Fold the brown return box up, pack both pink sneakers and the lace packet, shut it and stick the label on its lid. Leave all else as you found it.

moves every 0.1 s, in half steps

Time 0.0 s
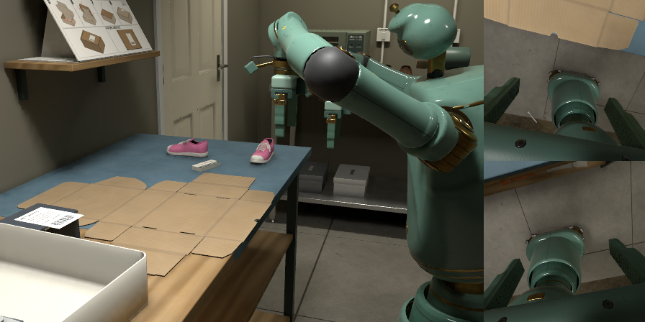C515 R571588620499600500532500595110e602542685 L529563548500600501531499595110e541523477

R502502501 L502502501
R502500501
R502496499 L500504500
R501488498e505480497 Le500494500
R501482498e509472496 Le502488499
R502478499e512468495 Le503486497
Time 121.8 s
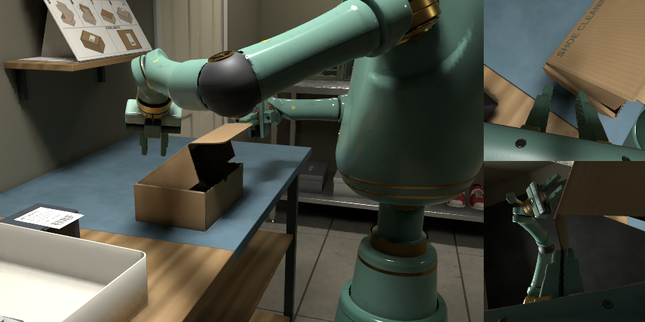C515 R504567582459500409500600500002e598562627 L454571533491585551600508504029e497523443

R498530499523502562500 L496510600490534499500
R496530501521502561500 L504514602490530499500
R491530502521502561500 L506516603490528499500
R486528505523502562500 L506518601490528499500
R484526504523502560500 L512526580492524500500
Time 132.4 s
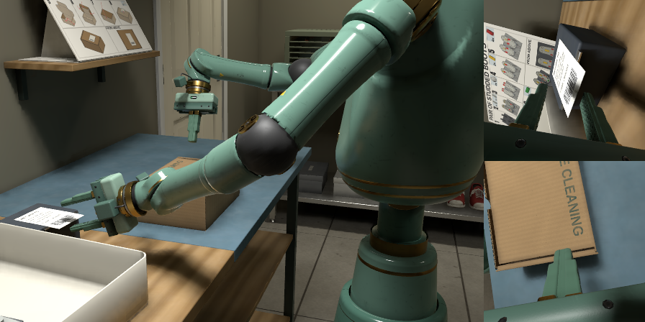C515 R470582598489589456405503530000e547541619 L415596498407531519529595489029e512546442

L500502500500500500471
hold
L500500500
hold
hold
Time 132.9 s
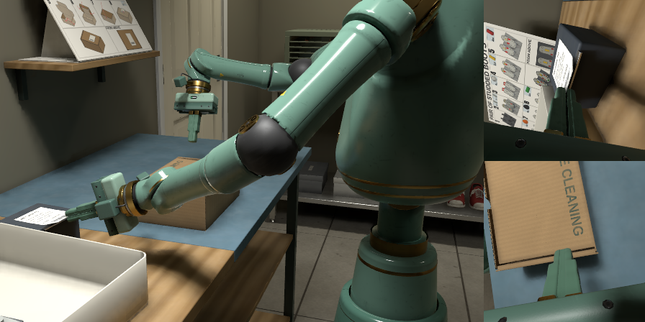C515 R470582598489589456405503530000e547541619 L415596498407531519529595489000e512546442

L495452505496500491500
L496404515492500481500e465432462
L521396539491502479500e464432472
L548418562492500481500e474460495
L569446582e485494519
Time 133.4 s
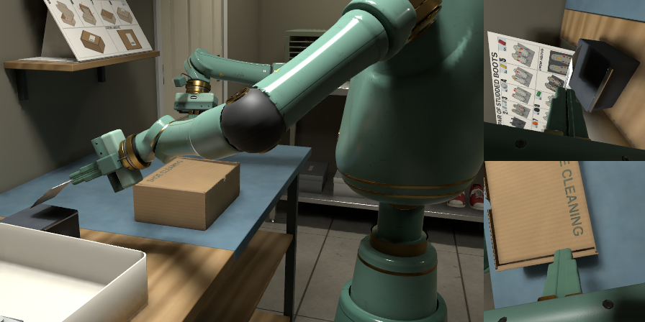C515 R470582598489589456405503530000e547541619 L419577506411543517541590484000e506535437

L581466594498500493500
L586478597499498496500
L589480596499498496500
L590480596499498496500
L592484597497498495500e509540585
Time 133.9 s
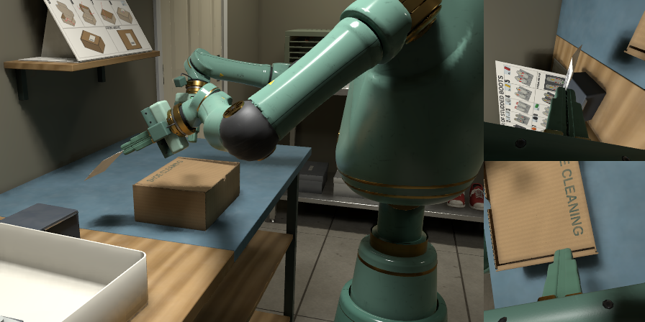C515 R470582598489589456405503530000e547541619 L441569531414548515545588483000e506543451

L590486596497496495500e514540595
L593490595497496495500e524542604
L593496595498496493500e535542609
L591500594498496493500e547536614
L589508596498494491500e554528616
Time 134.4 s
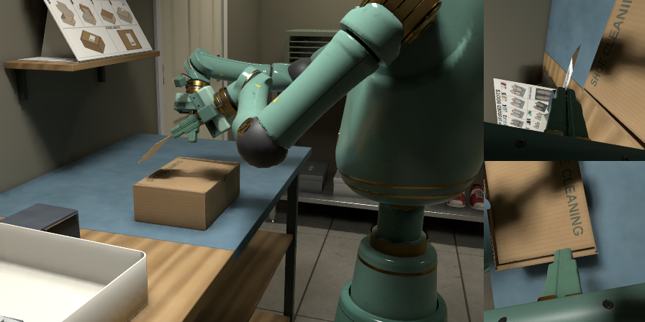C515 R470582598489589456405503530000e547541619 L465567556416553511551584483000e513554478

L582514588496494491500e554518607
L553512557
L519504522
hold
hold
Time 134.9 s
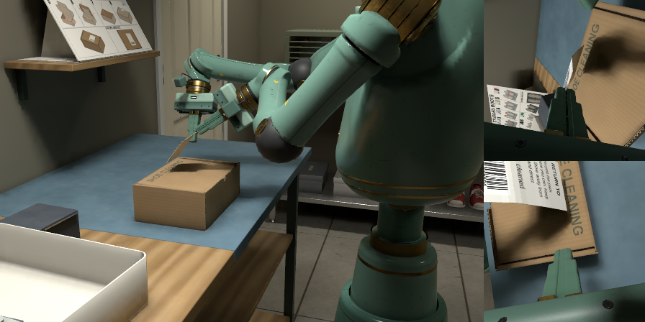C515 R469582598489589456405503530000e547541619 L477568568418556508555582483000e521556493

hold
L502502501
hold
L502502499
hold
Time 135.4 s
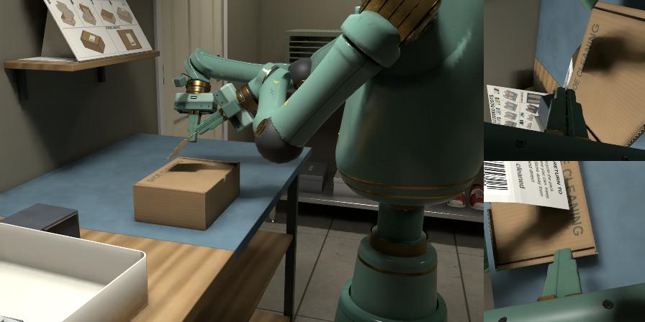C515 R470582598489589456405503530000e547541619 L477568568418556508555582483000e521556493

L502502501
hold
hold
L502534501
R498502493 L504564501
R488504460 L516574496
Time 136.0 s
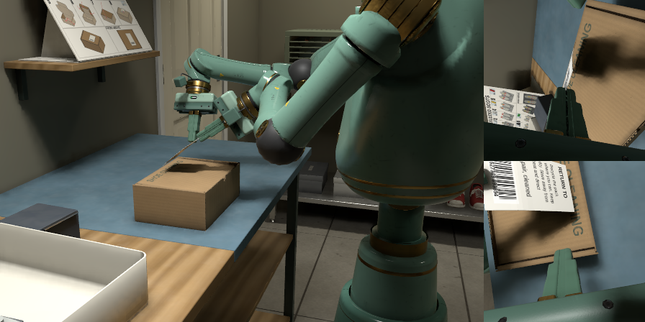C515 R469582597489589456405503530000e547541618 L477575569418556508554582483000e521557492

R479504424500498500500 L527568491
R476506405 L525556490501502498500
R473508406 L516546494
R478530426 L509536498e501500498
R486552451 L506528500e498498499
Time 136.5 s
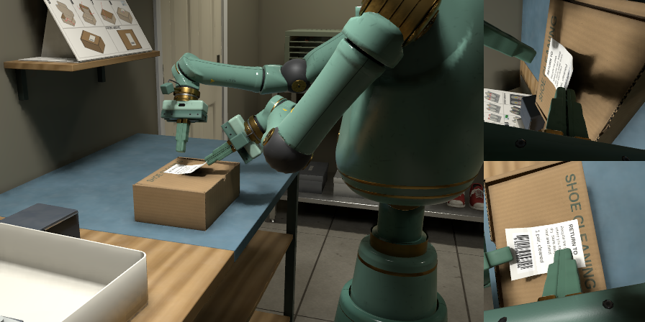C515 R463585576490589456404504529000e541540606 L482588567418557509555582482000e524560489

R495558474 L502516499
R498546491
R500526500
hold
hold
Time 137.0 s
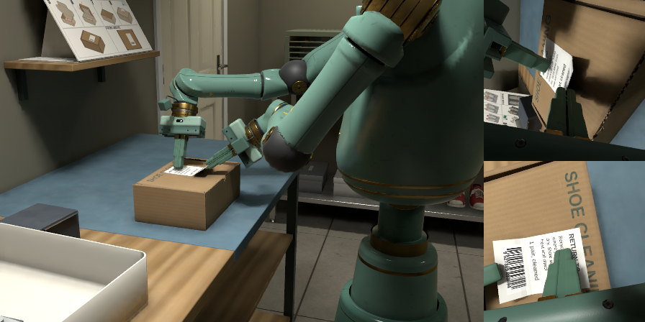C515 R462593573489589456404503529000e540541602 L482590567418557509555582482000e524559489

L500504500500500500514
hold
hold
hold
L503498497
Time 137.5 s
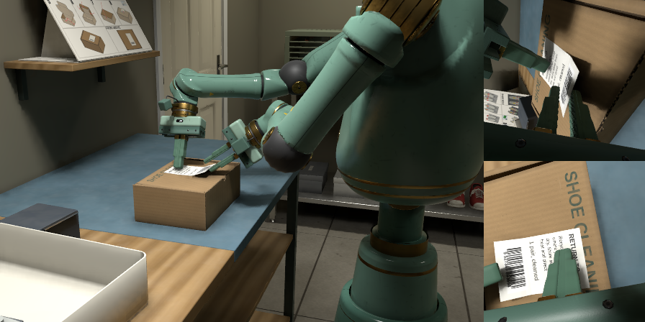C515 R462593573489589456404503529000e540541602 L482590567418557509555582482014e524559489

L520476478497500495500
L533456455495500488500
L510460430494500482500
R502508501 L480474412493498480500e496508437
R508496500 L463480403492498477500e488502435
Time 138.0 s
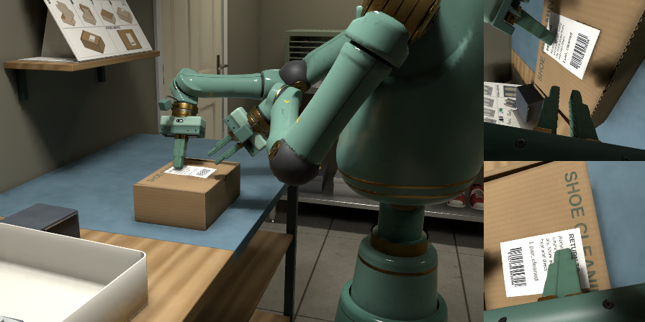C515 R462593573489589456404503529000e540541602 L485582553425566507564574479014e526563478

R518484496 L460480402490500475500e492500438
R540484488 L463480403490500475500e494498443
R558498482 L464480402490500477500e497496450
R545518485 L464480402490498477500e497496456
R519532492 L465482406492498477500
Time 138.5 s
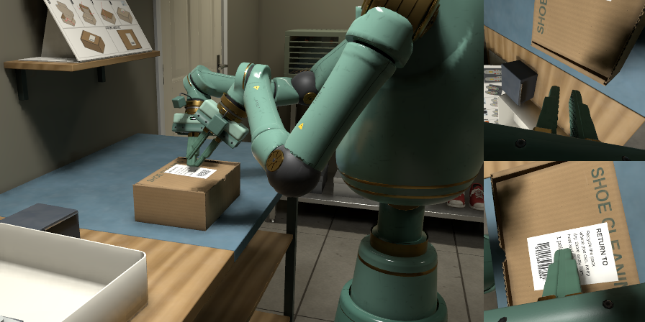C515 R472591570489589456405503530000e548549607 L475577528442582501579556474014e524562463

R502526499 L477490440494500484500
R502510501
R508496500
R519482497 L499502502
R541482486e528520512
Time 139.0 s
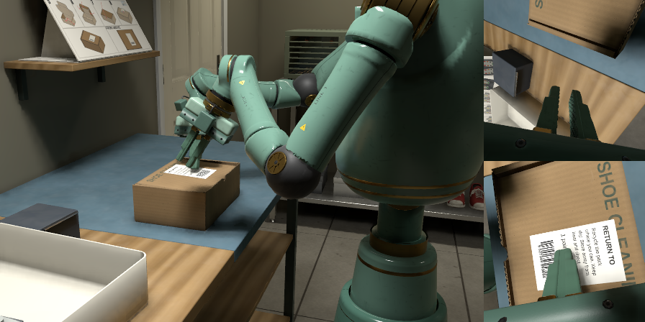C515 R473591569489589456405503530000e550550607 L472575520448586499583549473014e524562460

R559498480
R543520486
R518532494
R502526499
R500508500
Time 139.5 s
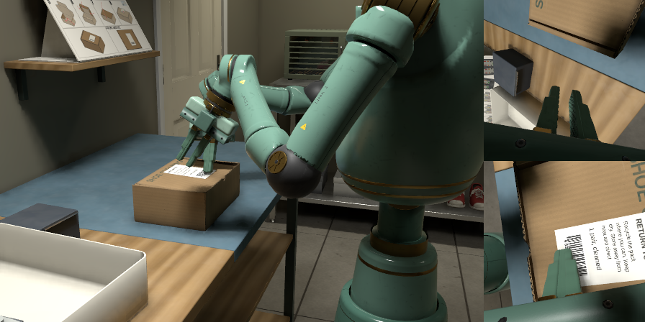C515 R481594567489589456404503529000e557555608 L472575520448586499582550473014e524561460

R500490500
R499472502
R499474502
R502490501
hold
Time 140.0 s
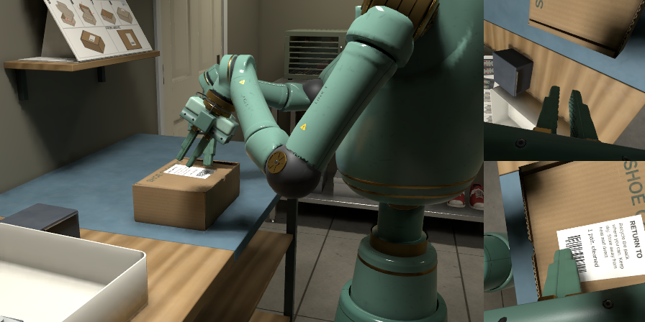C515 R481589567490589456404503529000e556554610 L472575520448586499582550473014e524562460

hold
hold
hold
R509468521500500500540 L495500464500500500540
R517438544500500500540 L490496427500500500540
R528438565500500500540 L490494413500500500540
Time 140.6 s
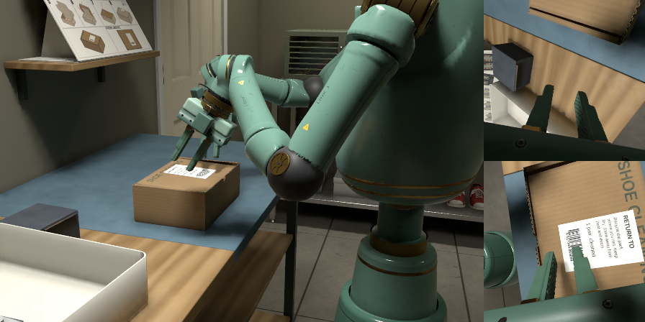C515 R483583571489589456404503529037e556552615 L471574513448586499583550473043e524560453

R536454576500498500523e527484563 L490494413500500500516
R542464583 L489494414
R544468586499500498500 L490494421
R544470586 L493496448
R541472579 L497500481
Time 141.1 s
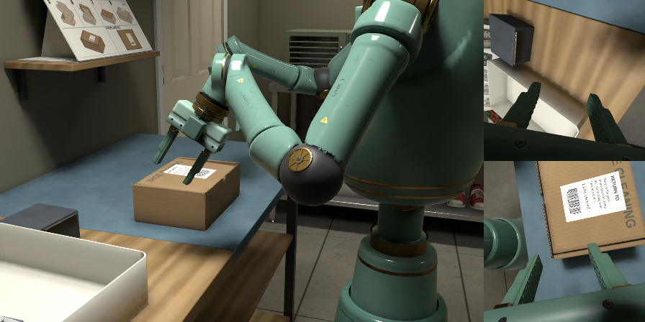C515 R493572592489589456404503529060e566547632 L468572493448586499582550473059e528554433

R526484550
R509496521
R501502502
hold
hold
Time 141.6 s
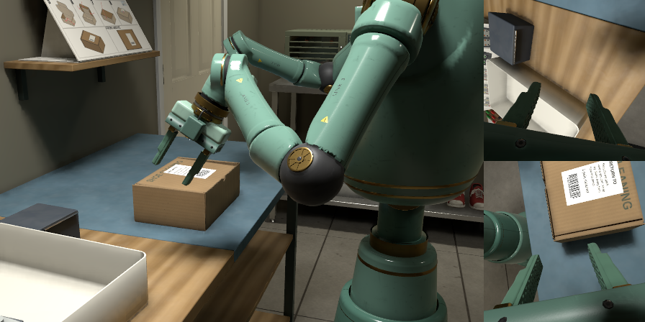C515 R497570598490589456404504529060e569545636 L468572493448586499583550473059e528554433

hold
R501502502
hold
hold
hold
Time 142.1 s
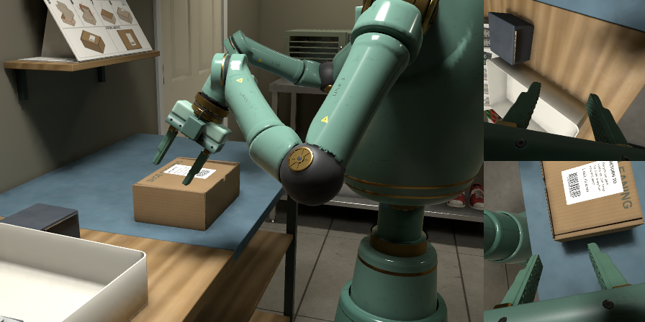C515 R497569599490589456404504529060e569545637 L468572493448586499583550473059e527554433

hold
hold
hold
hold
hold
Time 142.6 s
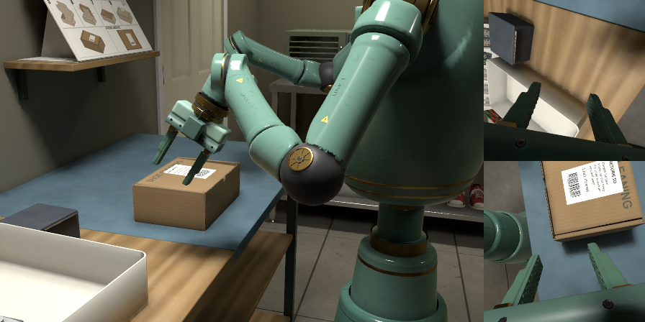C515 R497569599490589456404504529060e569545637 L468572493448586499583550473059e527554433

done
